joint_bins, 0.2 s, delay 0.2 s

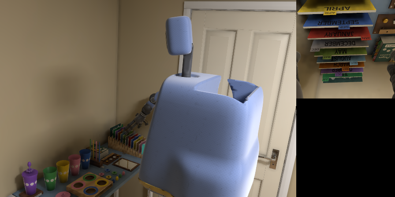R joints 89 79 -115 90 -32 -5 13, 785 -731 202, 53 3 -85, 5 100 6, 152, tips 0 -99 173, 15 97 174, -15 97 174. Torso joints 910. Base. Camera -346 992 1034, 48 -84 -26, -86 -51 6

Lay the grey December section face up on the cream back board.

121 126 134 124 129 129 126 255 128 127 128 128 128 128 128 128 128 129 128 128 128
